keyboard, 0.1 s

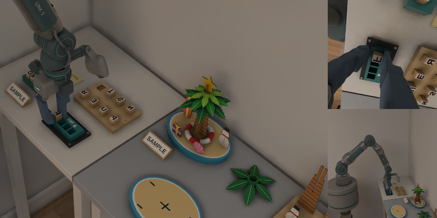R -184 1074 1010, 0 100 0, 72 0 69, 29. Camera 1928, 6 71 70, 100 -9 0

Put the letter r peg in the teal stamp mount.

> r4 z5
